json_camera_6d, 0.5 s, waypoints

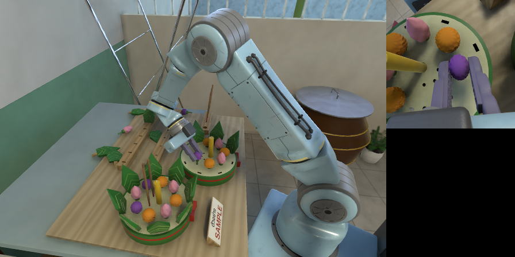R 16 80 701, 59 80 -3, -61 43 -66, 20. Base. Camera 547, 1 -83 -56
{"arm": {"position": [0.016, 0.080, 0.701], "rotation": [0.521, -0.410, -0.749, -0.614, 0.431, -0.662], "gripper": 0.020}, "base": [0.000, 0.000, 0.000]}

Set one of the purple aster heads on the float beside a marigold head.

{"arm": {"position": [0.016, 0.086, 0.705], "rotation": [0.521, -0.409, -0.749, -0.613, 0.431, -0.662], "gripper": 0.015}, "base": [0.000, 0.000, 0.000]}
